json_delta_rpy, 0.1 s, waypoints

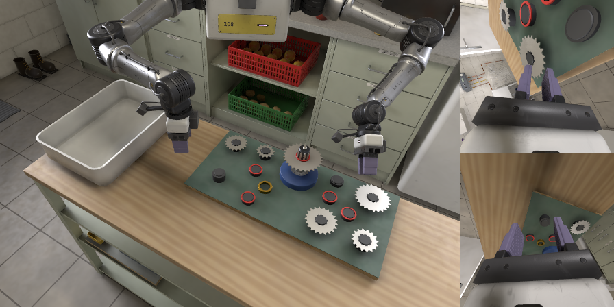R 602 -151 191, 0 0 -100, -100 -6 0, 55. L 571 393 80, 78 1 -63, -63 -2 -78, 22. Base. Camera 1236 33 813, -69 -6 -72, -8 100 0

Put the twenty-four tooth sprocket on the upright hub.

{"right": {"position": {"x": 0.4, "y": 0.0, "z": 0.4}, "rotation": {"roll": 0.2, "pitch": 0.3, "yaw": -0.6}}, "left": {"position": {"x": 0.3, "y": 11.9, "z": -16.0}, "rotation": {"roll": 0.6, "pitch": -2.8, "yaw": -1.0}}, "base": {"forward": 0.1, "left": 0.3, "turn_left": 0.0}}
